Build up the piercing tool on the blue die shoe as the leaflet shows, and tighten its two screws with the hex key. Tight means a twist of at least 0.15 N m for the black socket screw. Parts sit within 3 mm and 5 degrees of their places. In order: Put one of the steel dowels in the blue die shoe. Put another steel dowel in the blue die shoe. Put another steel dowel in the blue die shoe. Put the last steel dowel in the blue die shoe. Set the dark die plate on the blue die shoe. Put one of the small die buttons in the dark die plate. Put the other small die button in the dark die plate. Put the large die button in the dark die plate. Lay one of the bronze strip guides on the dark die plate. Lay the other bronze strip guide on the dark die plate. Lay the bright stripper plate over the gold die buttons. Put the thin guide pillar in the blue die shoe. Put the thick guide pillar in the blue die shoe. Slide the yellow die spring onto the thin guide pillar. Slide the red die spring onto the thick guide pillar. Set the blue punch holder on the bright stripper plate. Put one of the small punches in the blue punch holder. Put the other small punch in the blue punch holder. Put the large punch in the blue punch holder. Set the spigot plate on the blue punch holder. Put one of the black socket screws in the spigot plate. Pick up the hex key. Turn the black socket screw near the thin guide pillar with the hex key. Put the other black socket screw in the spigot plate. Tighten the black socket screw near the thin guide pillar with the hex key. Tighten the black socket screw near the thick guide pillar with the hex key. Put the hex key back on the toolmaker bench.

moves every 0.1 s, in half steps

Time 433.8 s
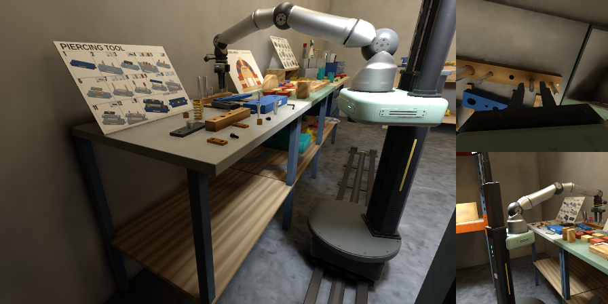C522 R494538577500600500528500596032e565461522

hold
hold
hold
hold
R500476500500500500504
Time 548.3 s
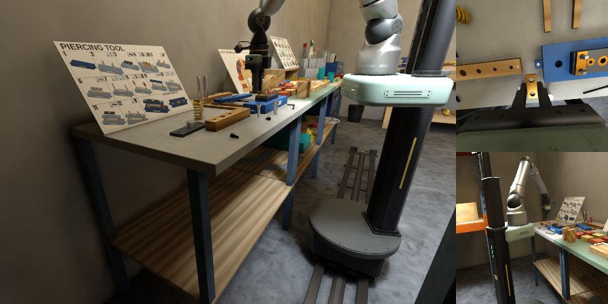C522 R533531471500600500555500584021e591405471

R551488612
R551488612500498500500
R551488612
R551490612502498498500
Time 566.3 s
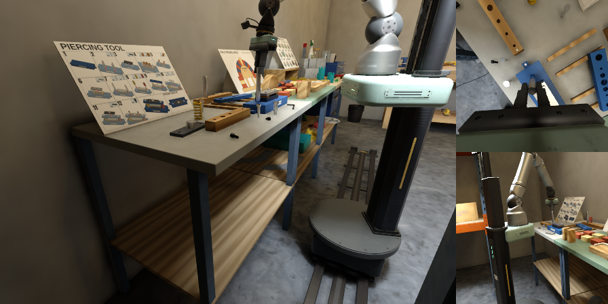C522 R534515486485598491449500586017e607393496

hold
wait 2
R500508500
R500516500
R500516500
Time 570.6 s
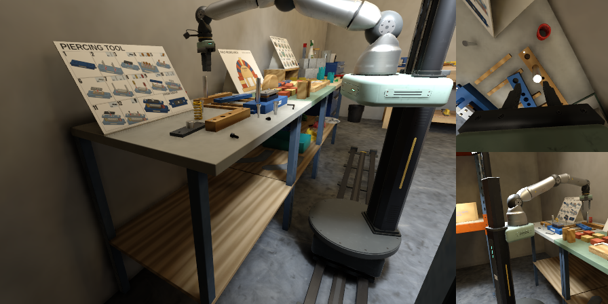C522 R478514542500600499454501589045e564445517

R483500515
hold
hold
hold
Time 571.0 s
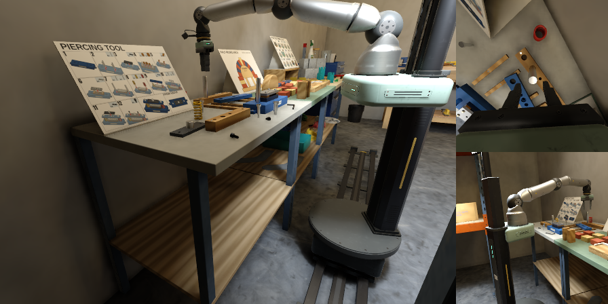C522 R476514544500600500454500589045e562452518

hold
hold
hold
R496514499
R494530501
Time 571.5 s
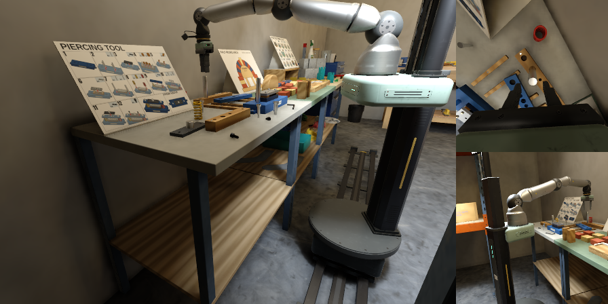C522 R475516544500600500454500589045e562453518

R496542501
R498544502
R500534502
R500522502
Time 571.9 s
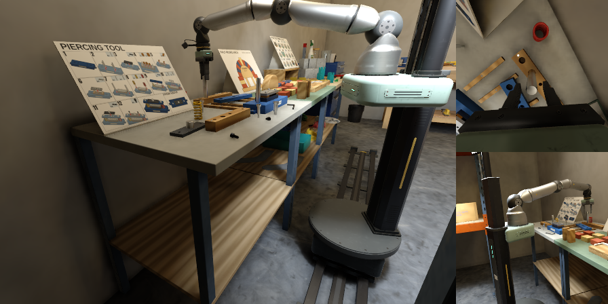C522 R475524545500600500454500589045e561457518

R500510500
hold
hold
hold
R500500500500500500460
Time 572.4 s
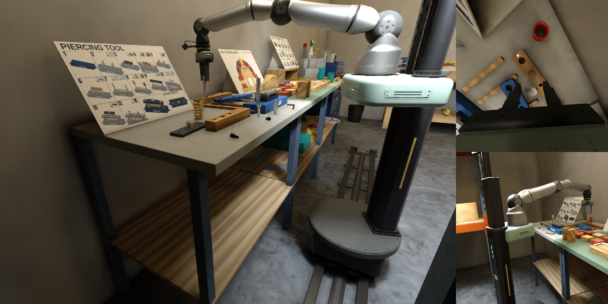C522 R475525545500600500454500589045e561457518

R500500500500500500460
R500500500500500500460
hold
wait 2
R500478500
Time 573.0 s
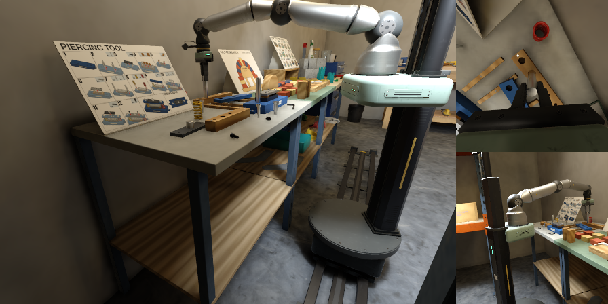C522 R475525545500600500454500589022e561457518

R500454500
R502432498
R509422497
R525408494
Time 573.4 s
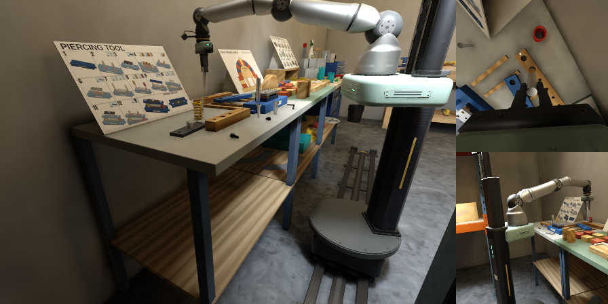C522 R475512544500600500454500589022e562452518

R546400489
R570406483
R586422480
R601440478
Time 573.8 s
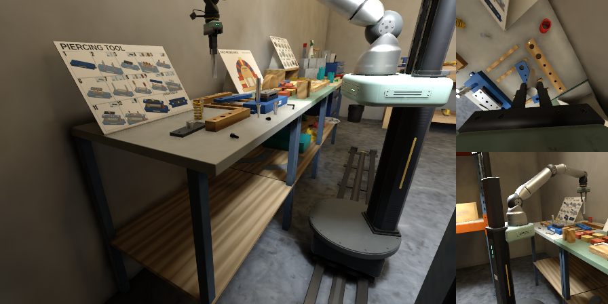C522 R487495542500600500454500589022e576423515

R611458478
R615474478
R615484478
R615494476
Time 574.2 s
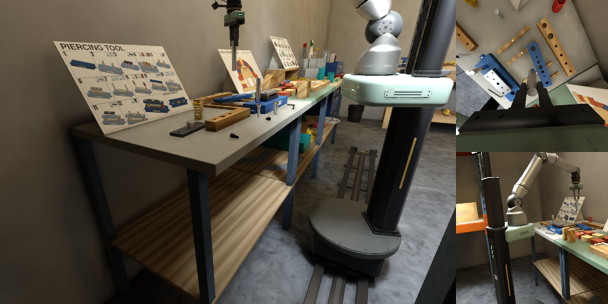C522 R515487536499600500454500589022e597401510

R617502477
R617512477
R613522478
R606540481
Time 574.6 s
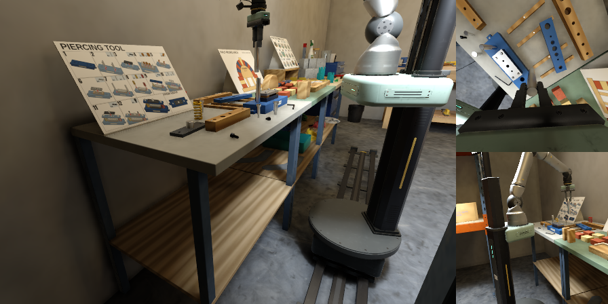C522 R537489532499600500454500589022e616390503

R596556481
R578578484
R555590489
R529578495
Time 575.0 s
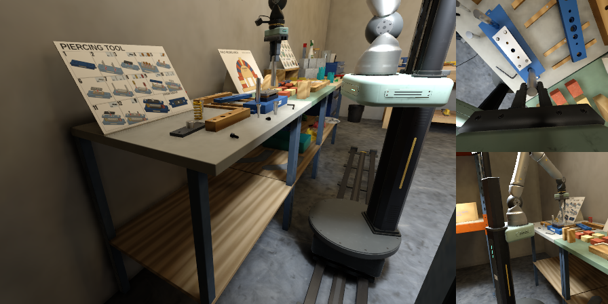C522 R557505528500600500454500589022e621389502

R512554498
R504526499
hold
hold
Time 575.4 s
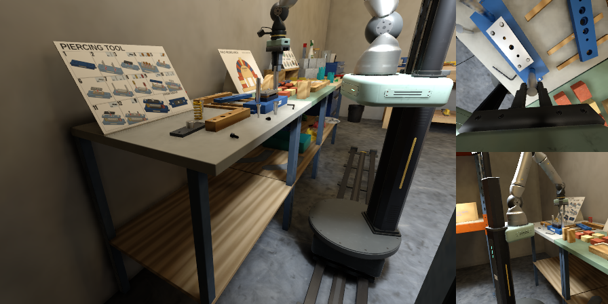C522 R560515527500600500454500589022e617390504

hold
hold
R500498500
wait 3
R500506500
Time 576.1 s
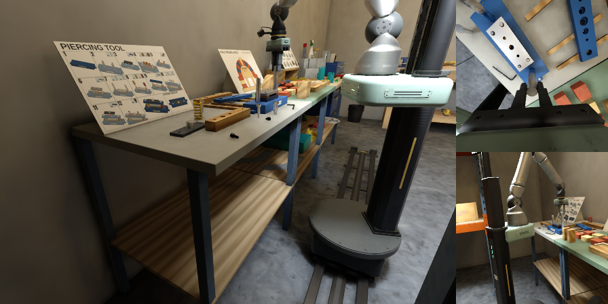C522 R559515527500600500454500589022e617390504

R500514500
R500516500
R500512500
hold
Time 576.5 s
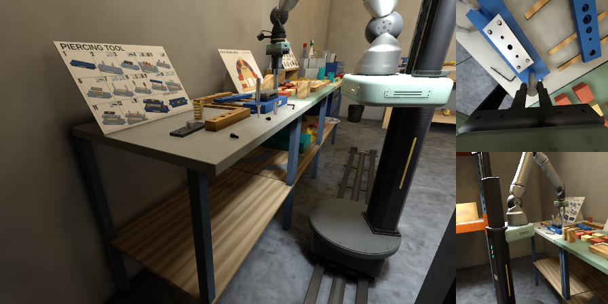C522 R560519527500600500454500589022e614391506

hold
hold
R500514500
R500528500
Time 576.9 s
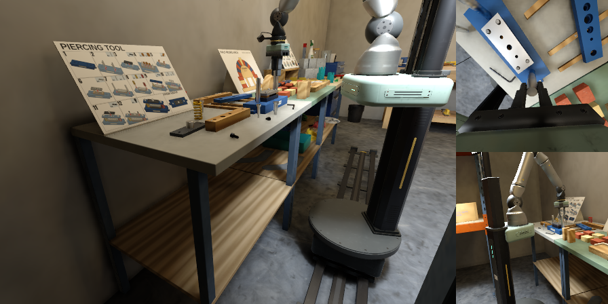C522 R559520527500600500454500589022e613392506

R500528500
R500518500
R500508500
hold
hold
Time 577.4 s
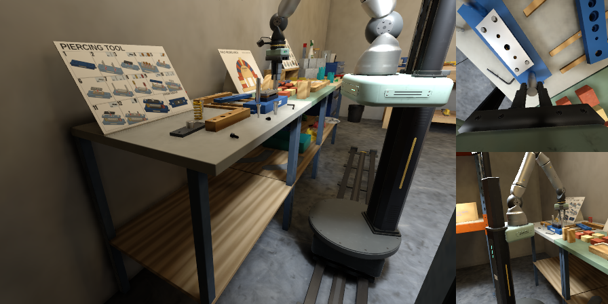C522 R559525528500600500454500589022e610394508

R500502500500500500531
hold
hold
hold
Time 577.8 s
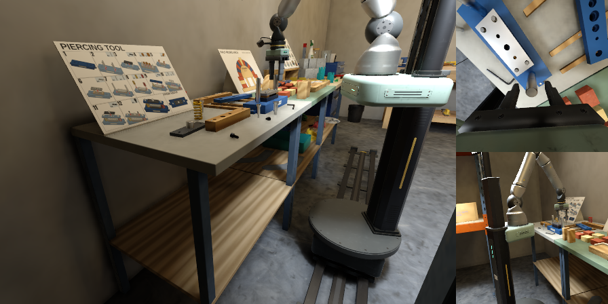C522 R559525528500600500454500589053e610394508

R500490500
R500470500
R493454493
R479446480
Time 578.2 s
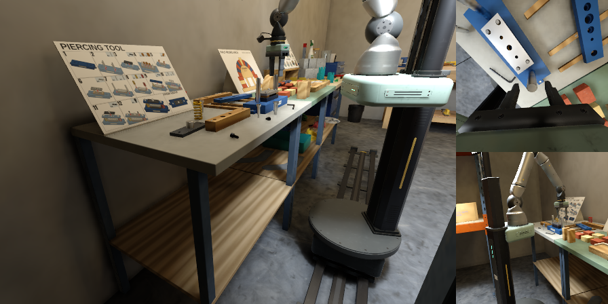C522 R559519527500600500454500589053e614392506

R456460462
R431484442
R416504431500502500500
R413512427
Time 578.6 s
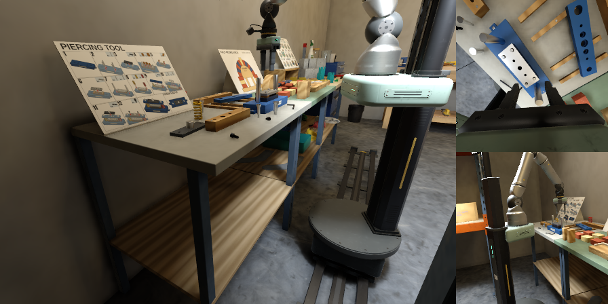C522 R545514515500600500455500589053e609393502

R413514427
R412516429
R410516428
R413514427500502500500
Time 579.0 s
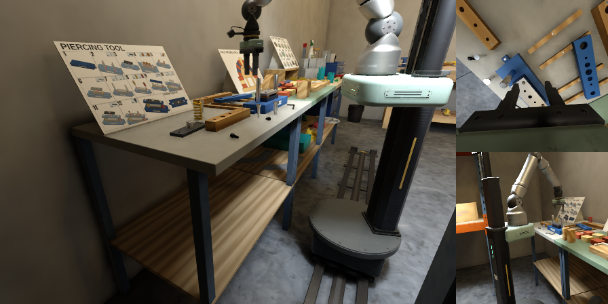C522 R525518499501600500455500589053e594401497

R413514427
R412514429500502502500
R412516429
R415516427
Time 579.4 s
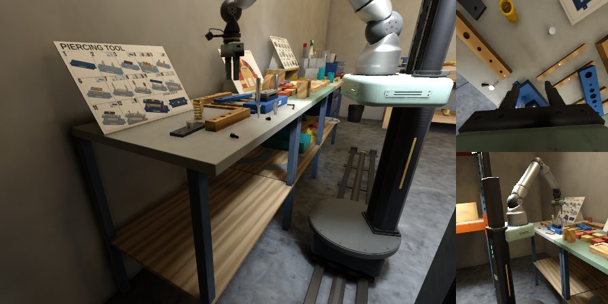C522 R506521483501600500457500590053e580412490

R415514427
R412514429500502502500
R412518429
R414524431
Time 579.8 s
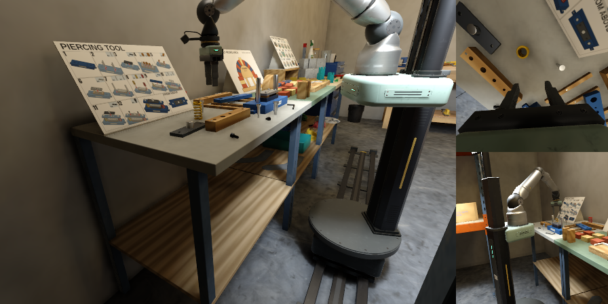C522 R487524467500600500458500591053e568429482

R430530444
R457534465
R479526482
R491512494
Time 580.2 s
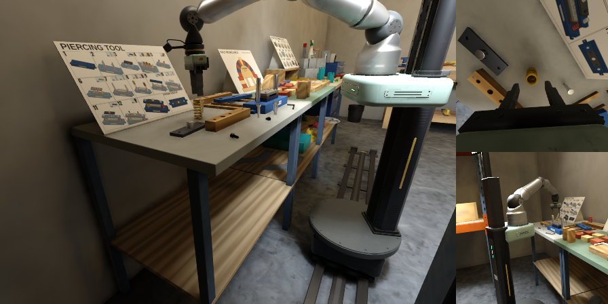C522 R476531458500600500458500591053e560445476

hold
hold
hold
hold
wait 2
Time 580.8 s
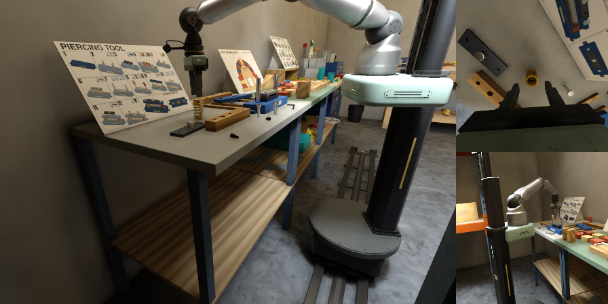C522 R476531458500600500457500590053e560445476

R500514500
R500530500
R502542500
R500542500
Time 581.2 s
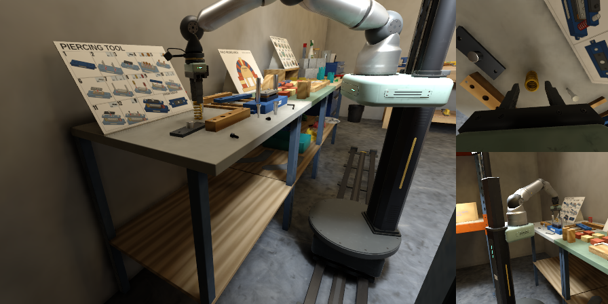C522 R476538458500600500457500590053e559448476

R500534500
R500522500
R500510500
hold
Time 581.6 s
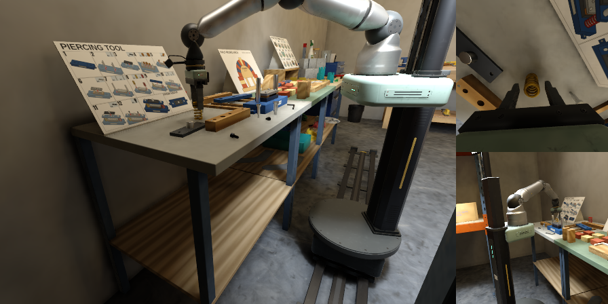C522 R476542458500600500457500590053e558451476

hold
hold
R500500500500502500460
R500500500500502500460
R500500500500500500465
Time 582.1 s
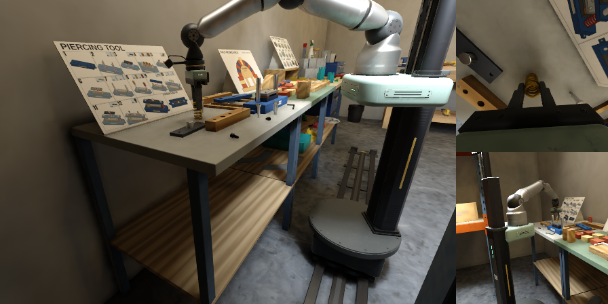C522 R476542458500600500458500591031e558451476

hold
hold
hold
R513480506500500500504
R528458515
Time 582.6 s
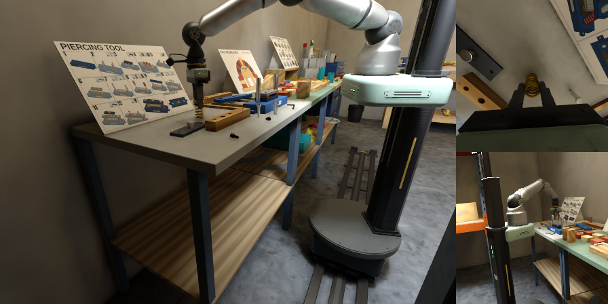C522 R478539459500600500458500591031e559448476

R554438527
R581434540
R592430546
R594430546
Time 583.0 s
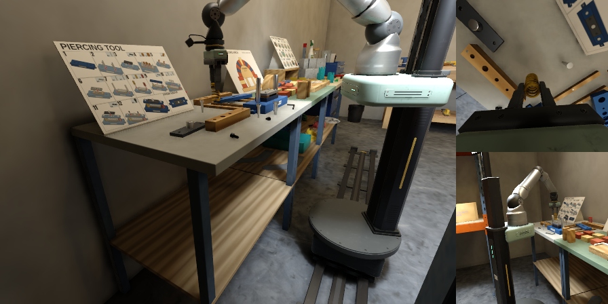C522 R495525467499600500458499591031e571424482

R594432546
R594432546
R594432546
R594432546
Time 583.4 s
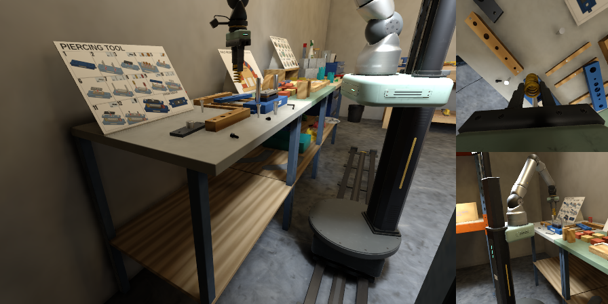C522 R516510478499600500458499591031e589404488

R596440546
R594456546
R569492536
R539520521
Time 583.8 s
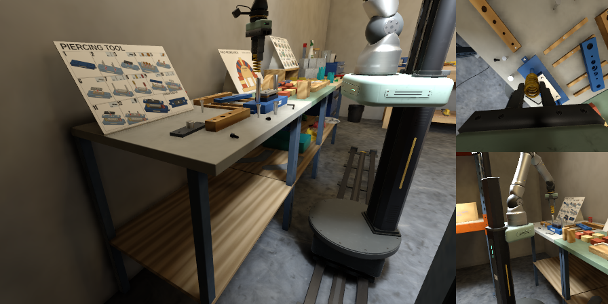C522 R533504486499600500458500591031e607393491

R515522507
hold
R500500500
hold
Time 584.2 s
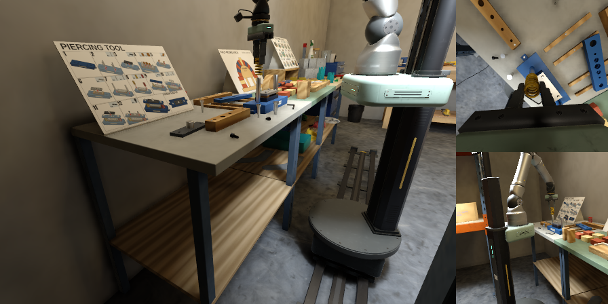C522 R534506487500600500458500591031e607393491

hold
hold
hold
R500508500
R500516500
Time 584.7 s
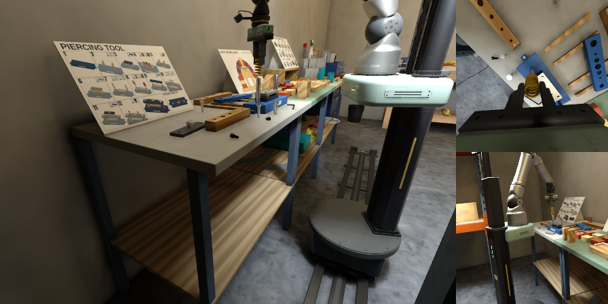C522 R534507487500600500458500591031e606393491

R500518502
R500514500
R500506500
hold
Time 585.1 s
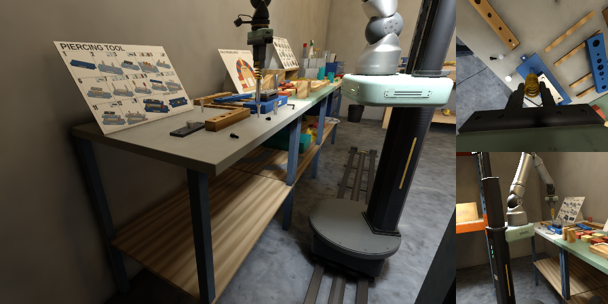C522 R534510487500600500458500591031e605394491

hold
hold
R500514500
R500530500
R500538500
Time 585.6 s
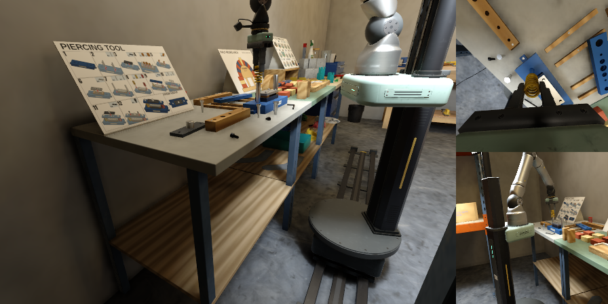C522 R534514487500600500458500591031e603395491

R500538500
R500540500
R500540500
R500538500
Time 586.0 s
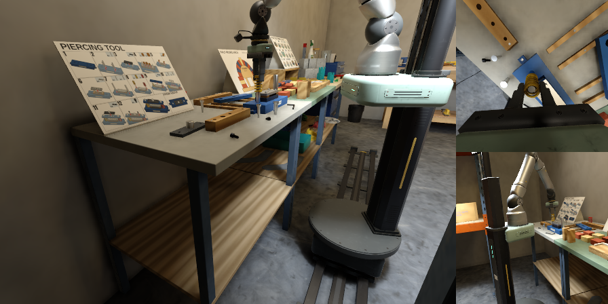C522 R534523487500600500458500591031e597398492

R500538500
R500540500
R500538500
R500530500
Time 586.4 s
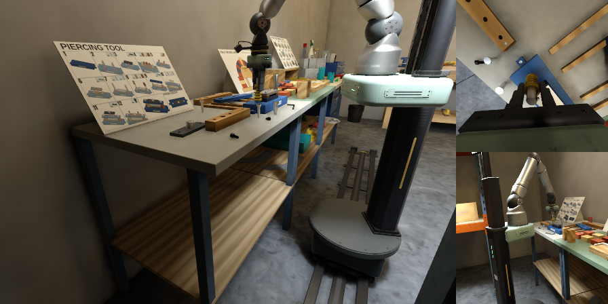C522 R534532487500600500458500591031e592402492

R500518500
R500508500
hold
hold
R500502500500500500527
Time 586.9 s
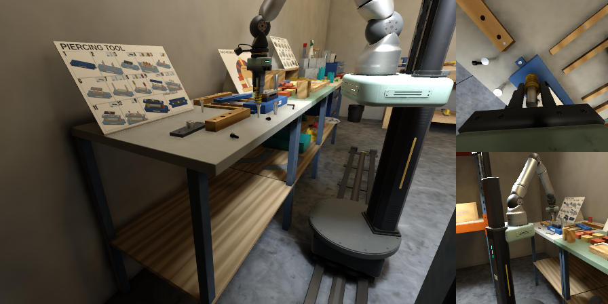C522 R534533487500600500458500591031e590403492

hold
hold
hold
R500488500
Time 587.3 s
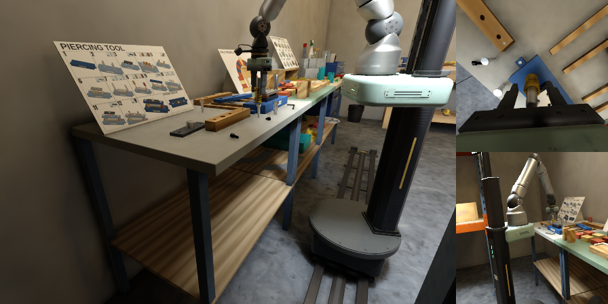C522 R534534487500600500458500591058e590404492

R500468500
R498444502
R493424505500502502500
R475416516499506504500
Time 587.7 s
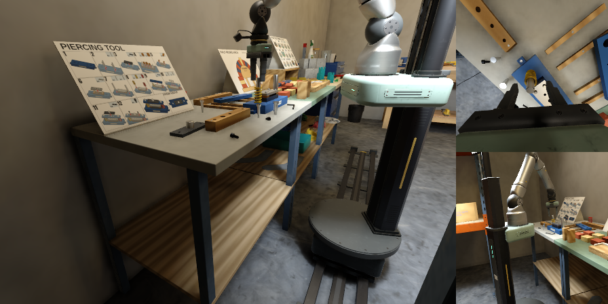C522 R533522487499600500459499591058e597398492

R446420532501512508500
R419440548502516512500
R405464557504520515500
R399486560503524517500
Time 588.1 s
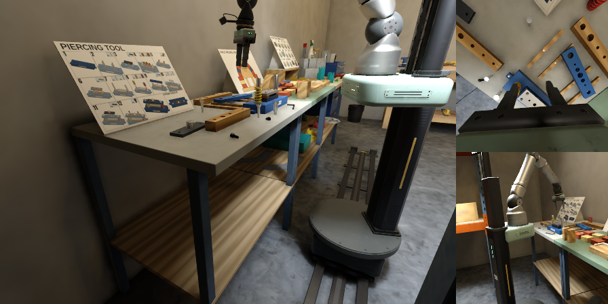C522 R515508498489599503472494596058e597398494

R395502562501524518500
R395510562501522518500
R394514564501522520500
R395514562499522520500
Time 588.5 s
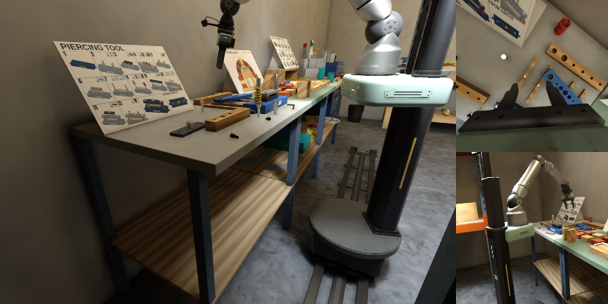C522 R491510512476597506490492599058e585408498

R395514562499522520500
R395516562499522520500
R395516562496522522500
R397518562496522522500
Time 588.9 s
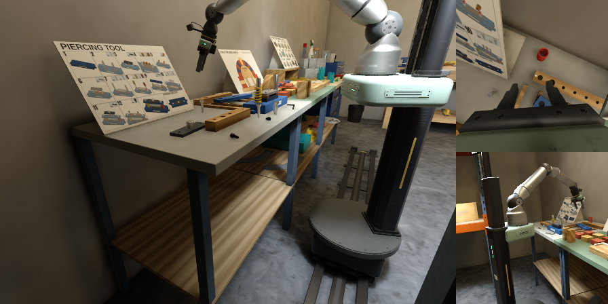C522 R468513526464593509509494599058e573422503

R397526560496520522500
R404542555497518520500
R415562551495518517500
R437568536496512513500
